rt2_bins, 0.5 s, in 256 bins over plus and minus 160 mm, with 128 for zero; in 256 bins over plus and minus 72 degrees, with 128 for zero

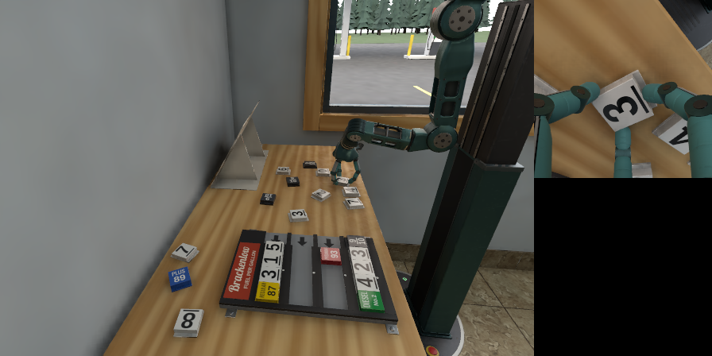R 319 -91 21, 0 0 -100, -25 97 0, 53, tips 0 -36 153, 27 16 153, -32 19 153. Base. Camera 484 976 573, 12 -88 -47, -99 -13 -1

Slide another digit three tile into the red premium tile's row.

0 135 135 149 128 128 129 193 128 136 126 120 124 125 138 123 125 128 128 128
